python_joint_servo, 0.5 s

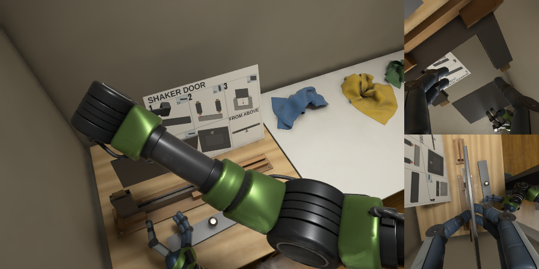R joints -59 49 62 147 93 31, 480 281 342, -2 -29 -96, -97 -24 10, 0, tips 0 -7 144, 12 9 146, -12 9 146. L joints -30 -23 72 -112 -102 10, 378 288 129, 94 34 3, -29 74 61, 82, tips 0 50 146, 12 -49 146, -12 -49 147. Torso joints 800. Camera 152 217 858, 57 -8 -82, -12 -99 1
right.servo_j([-1.022, 0.861, 1.074, 2.557, 1.616, 0.539])
right.gripper.move(0.000)
right.move_thumb(0.000, -0.007, 0.144)
right.move_index(0.012, 0.009, 0.146)
right.move_middle(-0.012, 0.009, 0.146)
left.servo_j([-0.531, -0.394, 1.250, -1.961, -1.781, 0.181])
left.gripper.move(0.082)
left.move_thumb(0.000, 0.050, 0.146)
left.move_index(0.012, -0.049, 0.146)
left.move_middle(-0.012, -0.049, 0.147)
torso.move(0.800)

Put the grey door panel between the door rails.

right.servo_j([-1.014, 0.835, 1.059, 2.577, 1.575, 0.568])
right.move_thumb(0.000, 0.020, 0.127)
right.move_index(0.012, -0.016, 0.133)
right.move_middle(-0.012, -0.016, 0.133)
left.move_index(0.012, -0.049, 0.147)
